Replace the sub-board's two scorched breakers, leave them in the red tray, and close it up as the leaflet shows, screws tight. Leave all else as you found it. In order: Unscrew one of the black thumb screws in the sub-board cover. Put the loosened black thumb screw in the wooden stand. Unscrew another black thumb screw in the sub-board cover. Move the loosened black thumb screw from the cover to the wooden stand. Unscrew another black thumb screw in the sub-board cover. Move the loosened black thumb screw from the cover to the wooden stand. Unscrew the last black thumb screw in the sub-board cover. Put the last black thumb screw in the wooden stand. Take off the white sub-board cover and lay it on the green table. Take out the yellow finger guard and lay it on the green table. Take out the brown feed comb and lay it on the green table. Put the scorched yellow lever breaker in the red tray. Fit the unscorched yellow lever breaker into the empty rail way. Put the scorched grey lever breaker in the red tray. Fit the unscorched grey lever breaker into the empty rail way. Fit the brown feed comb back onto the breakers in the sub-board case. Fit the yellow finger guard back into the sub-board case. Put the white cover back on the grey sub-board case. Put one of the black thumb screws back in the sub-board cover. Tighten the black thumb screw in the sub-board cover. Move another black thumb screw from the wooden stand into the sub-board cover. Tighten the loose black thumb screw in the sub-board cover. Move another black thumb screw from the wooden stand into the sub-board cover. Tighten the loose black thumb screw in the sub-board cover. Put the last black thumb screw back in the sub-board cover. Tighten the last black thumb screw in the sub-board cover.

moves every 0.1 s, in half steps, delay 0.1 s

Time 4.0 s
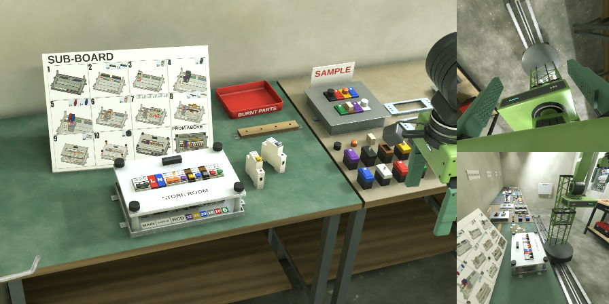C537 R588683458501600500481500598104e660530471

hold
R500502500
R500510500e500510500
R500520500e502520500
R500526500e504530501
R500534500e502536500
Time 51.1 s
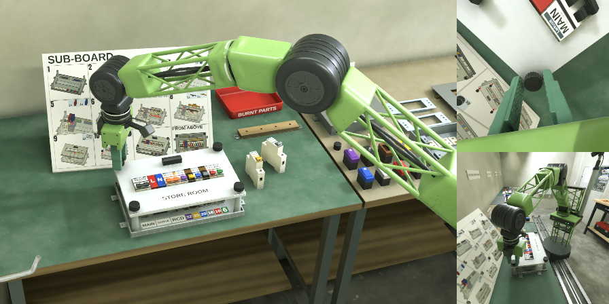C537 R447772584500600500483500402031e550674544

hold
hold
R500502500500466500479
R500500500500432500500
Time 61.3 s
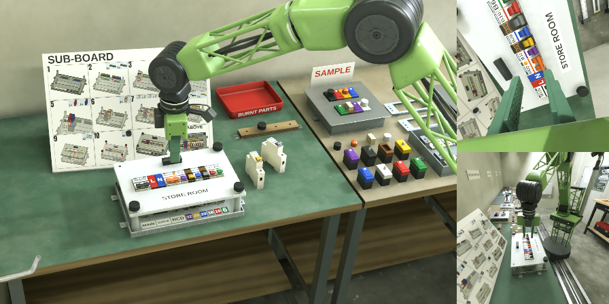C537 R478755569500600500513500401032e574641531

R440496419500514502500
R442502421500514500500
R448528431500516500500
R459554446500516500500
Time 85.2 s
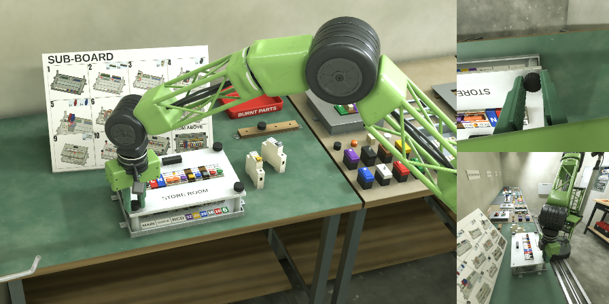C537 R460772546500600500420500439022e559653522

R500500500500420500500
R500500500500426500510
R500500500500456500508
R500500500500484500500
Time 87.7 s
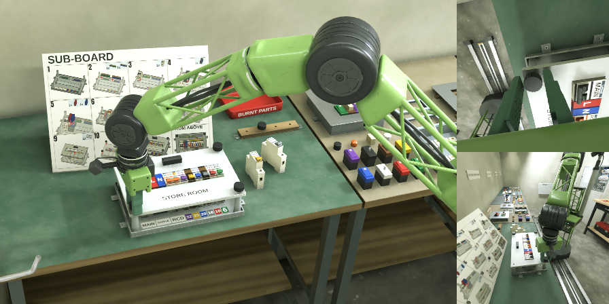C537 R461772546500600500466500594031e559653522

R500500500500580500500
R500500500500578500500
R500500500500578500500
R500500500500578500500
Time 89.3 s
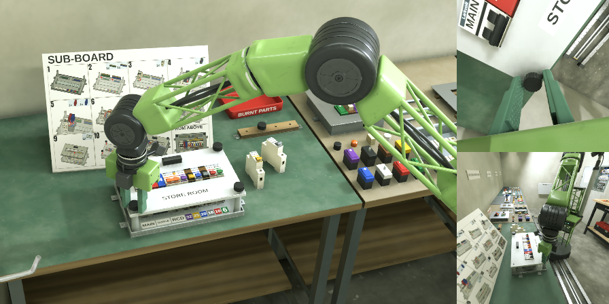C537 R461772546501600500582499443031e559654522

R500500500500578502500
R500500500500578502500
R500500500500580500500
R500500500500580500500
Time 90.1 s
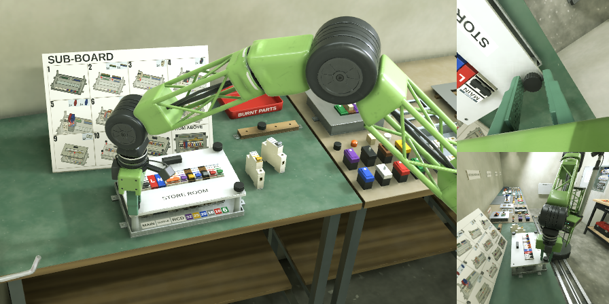C537 R460772546500600500493500400031e559653522

hold
R500500500500494500479
R500500500500466500500
R500500500500436500500
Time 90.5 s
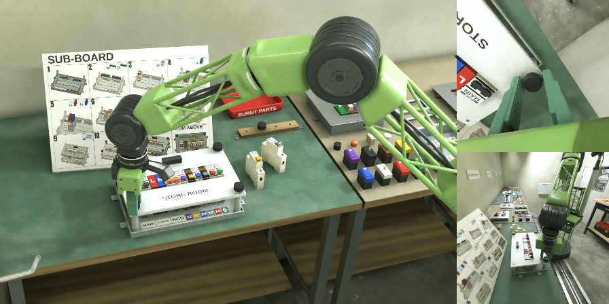C537 R461772546500600500498500400024e559653522

R500500500500422500500
R500500500500420500500
R500500500500420500500
R500500500500420500500
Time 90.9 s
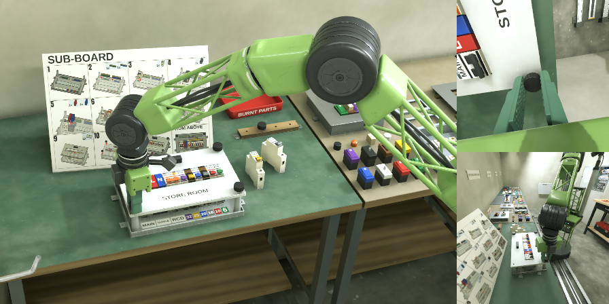C537 R461772546500600500553500415022e559653522

R500500500500422500500
R500500500500422500500
R500500500500420500500
R500500500500420500500
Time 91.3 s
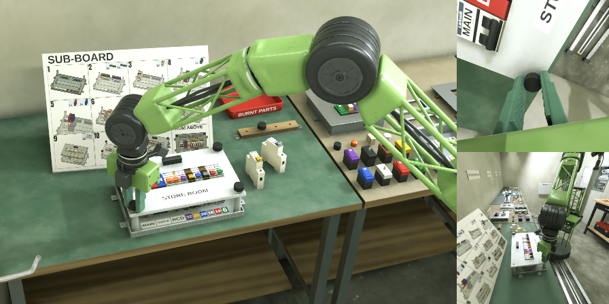C537 R460772546500600500592500461022e559653522

R500500500500422500500
R500500500500422500500
R500500500500420500500
R500500500502420500500
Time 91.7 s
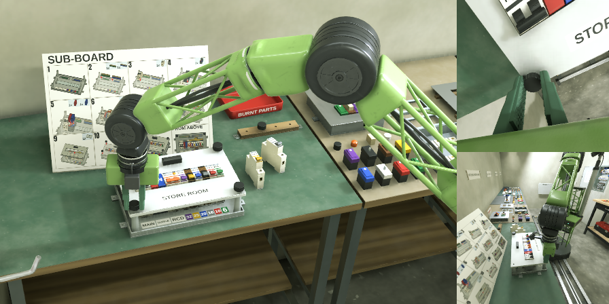C537 R460772546500600500598500521022e559653522

R500500500502420500500
R500500498500422500500
R500500500500422500500
R500500500500420500500
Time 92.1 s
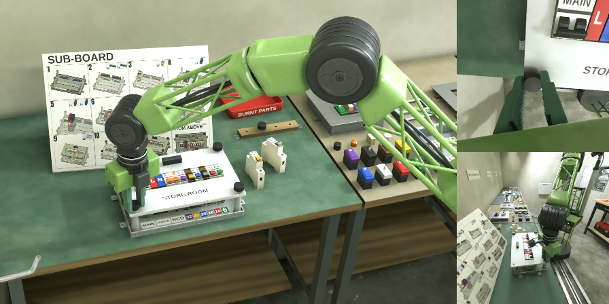C537 R460772546500600500568500573022e559653522

R500500500500420500500
R500500500500422500500
R500500500500422500500
R502500500500420500500
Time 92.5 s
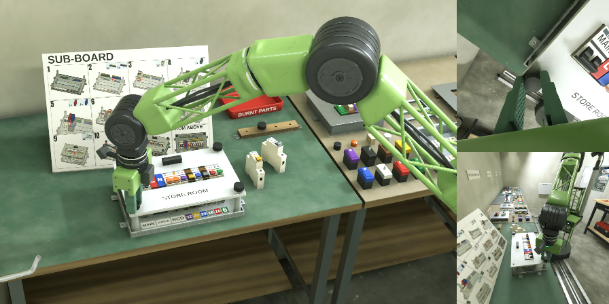C537 R460772546500600500521500598022e559653522

R502500500500420500500
R502500500500422500500
R500500500500422498500
R500500500500420498500
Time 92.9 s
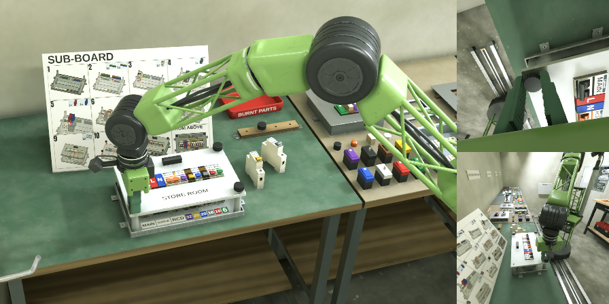C537 R460772546500600500455499589022e559653522

R500500500500420500500
R502500500500420500500
R502500500500422500500
R502500500500422498500
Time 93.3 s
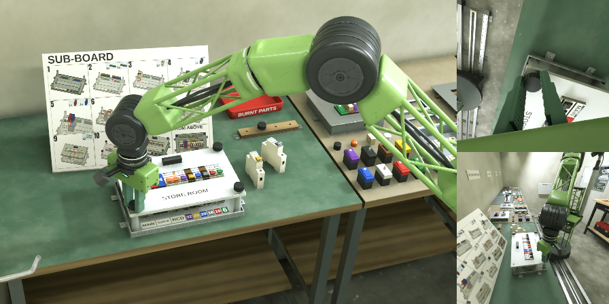C537 R460772545499600500411499547022e559653522

R500500500500420498500
R500500500500420498500
R500500500500422498500
R500500500500422500500
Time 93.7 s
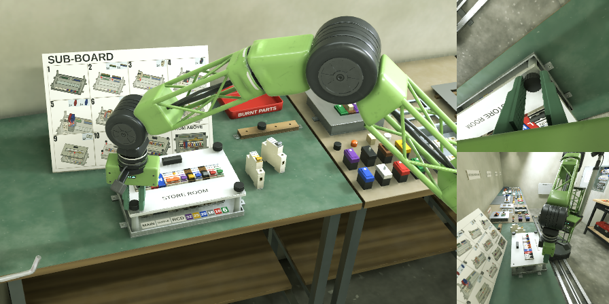C537 R460772545499600500400499495022e559653522

R500500500500420500500
R500500500500420498500
R500500500500420498500
R500500500500422500500
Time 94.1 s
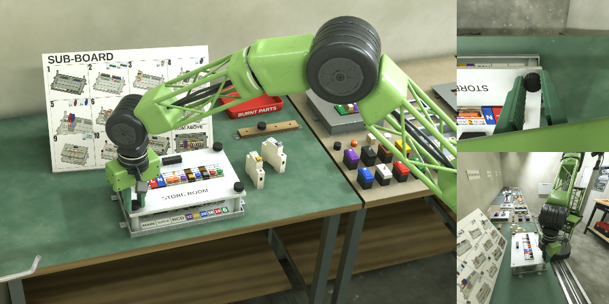C537 R460772545500600500426499433022e559653522

R500500500500428500510
R500500500502454498508
hold
R500500500500498500500
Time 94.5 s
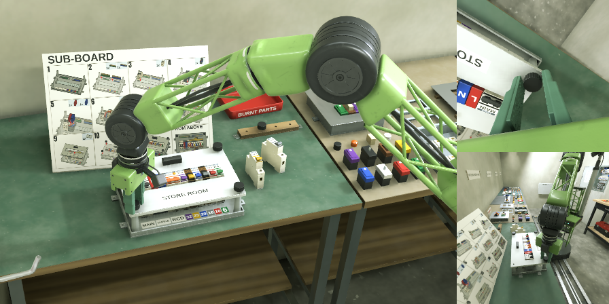C537 R460772545500600500461500408031e559653522

hold
hold
hold
R500500500500534500500
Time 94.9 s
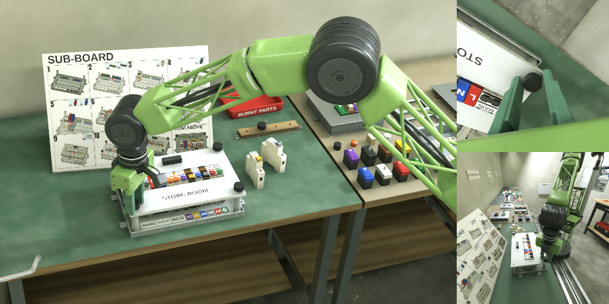C537 R460772545500600500461500408031e559653522

R500500500500568500500
R500500500500578500500
R500500500500580500500
R500500500500580500500
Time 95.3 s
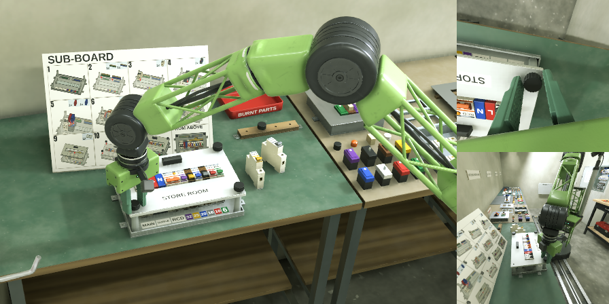C537 R460772545500600500418500443031e559653522

R500500500500578500500
R500500500500578500500
R500500500500580500500
R500500500500580500500
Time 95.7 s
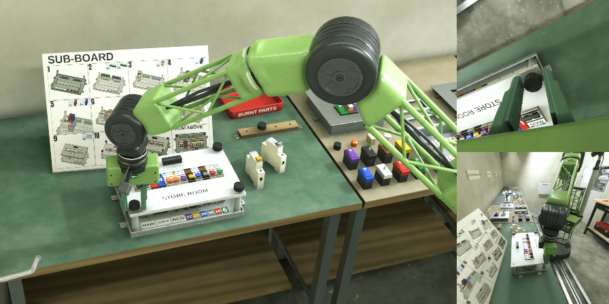C537 R460772546500600500400500501031e559653522

R500500500500578500500
R500500500500578500500
R500500500500580500500
R500500500500580500500
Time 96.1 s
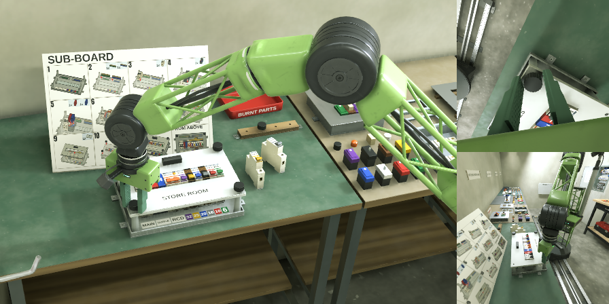C537 R460772545500600500418500558031e559653522

R500500500500578500500
R500500500500578500500
R500500500500578500500
R500500500500578500500
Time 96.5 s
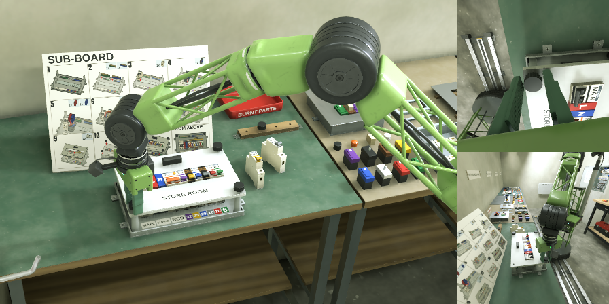C537 R460772545500600500459500591031e559653522

R500500500500580500500
R500500500500580500500
R500500500500578500500
R500500500500578500500
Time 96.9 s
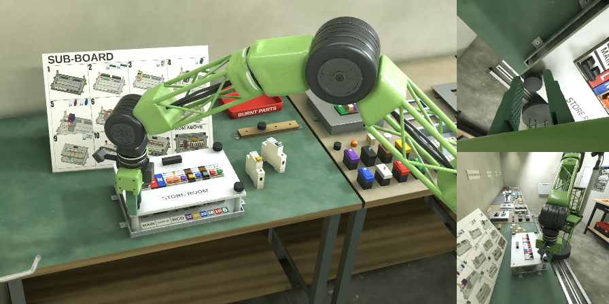C537 R460772545500600500526500597031e559653522

R500500500500580500500
R500500500500580500500
R500500500500578500500
R500500500500578500500
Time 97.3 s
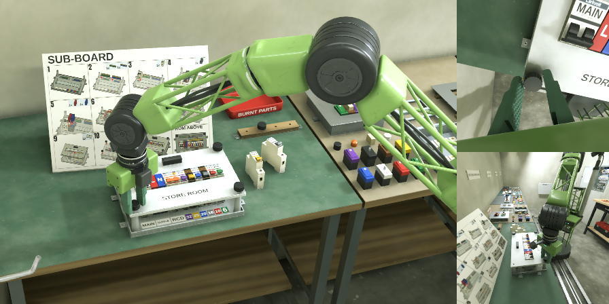C537 R460772545500600500577500564031e559653522

R500500500500580500500
R500500500500580500500
R500500500500578500500
R500500500502578500500
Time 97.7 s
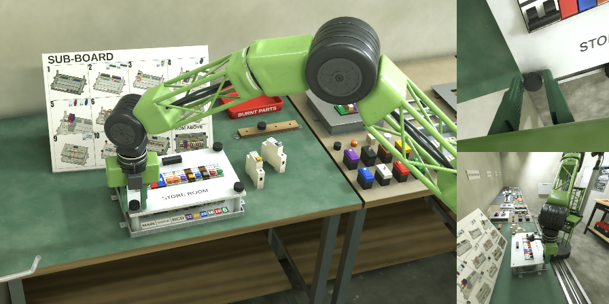C537 R460772545500600500599500516031e559653522

R500500500502578500500
R500500500500578500500
R500500500500580500500
R500500500500580500500
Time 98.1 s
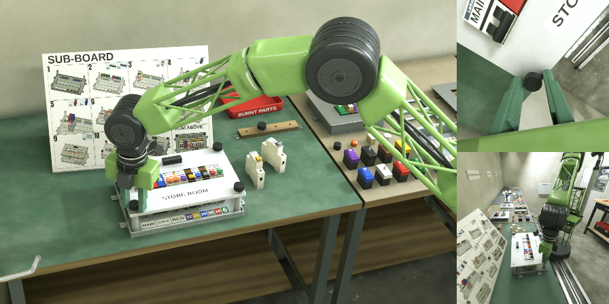C537 R460772546501600500587500450031e559653522

R500500500500578502500
R500502500500578502500
R500500500500580500500
R500500500500580500500
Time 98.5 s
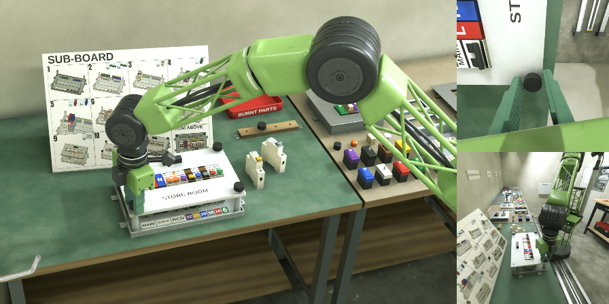C537 R460772545500600500542500409031e559653522

R500500500500578500500
R500500500500572500500
R500500500500546500500
hold
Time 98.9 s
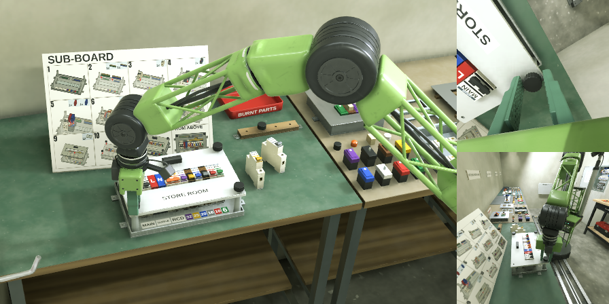C537 R460772546500600500494500400031e559653522

hold
hold
R500500500500466500479
R500500500500432500500
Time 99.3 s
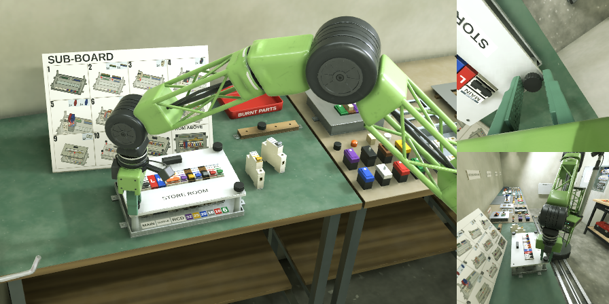C537 R461772546500600500504500400028e559653522

R500500500500420500500
R500500500500420500500
R500500500500420500500
R500500500500420500500
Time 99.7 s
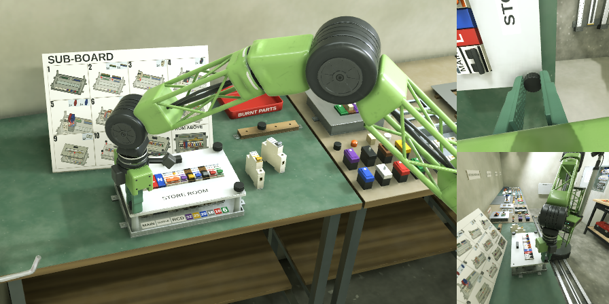C537 R461772546500600500561500420022e559653522

R500500500500420500500
R500500500500420500500
R500500500500420500500
R500498500500420500500
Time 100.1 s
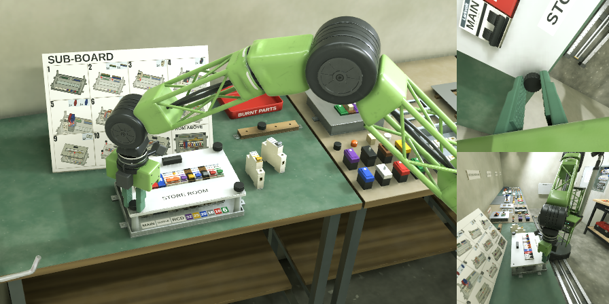C537 R460772546500600500595500470022e559653522

R500498500500420500500
R500498500500420500500
R500498500500420500500
R500496500500420500500
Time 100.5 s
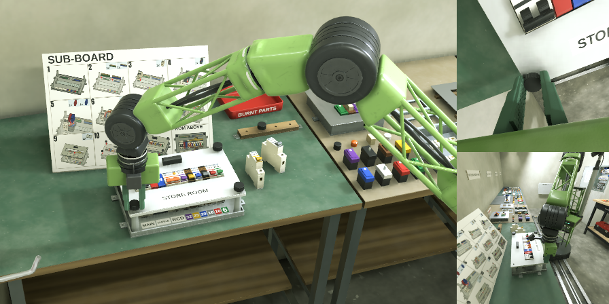C537 R460772546500600500595500531022e559653522

R500496500500420500500
R500496500502420500500
R500494500502420500500
R500494500500438500500
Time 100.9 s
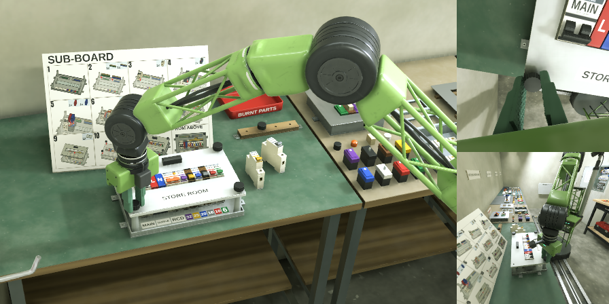C537 R460772546500600500560500580022e559653522

R500494500500470500500
hold
hold
R500494500500466500500
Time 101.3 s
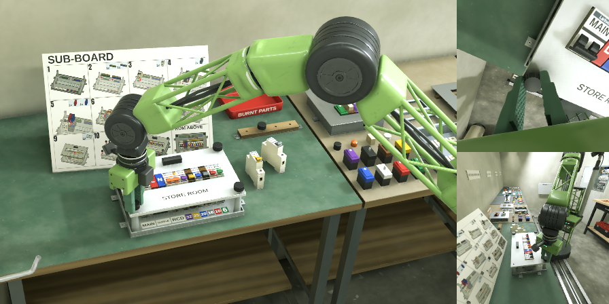C537 R460772546500600500549500587022e559653522

R500494500500432500500
R502494500502422500500
R502498500502422500500
R500504500500420500500
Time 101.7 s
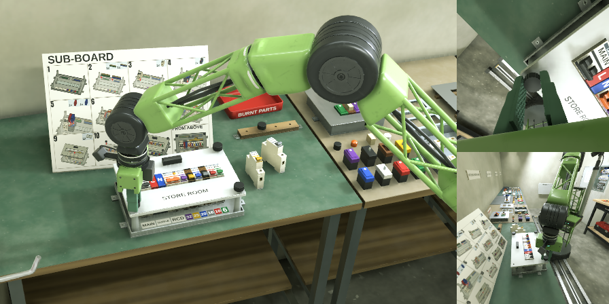C537 R461771546500600501495499600022e560653522

R500502500500420498500
R500500500500420498500
R500500498500430500500
R500500500500462500500
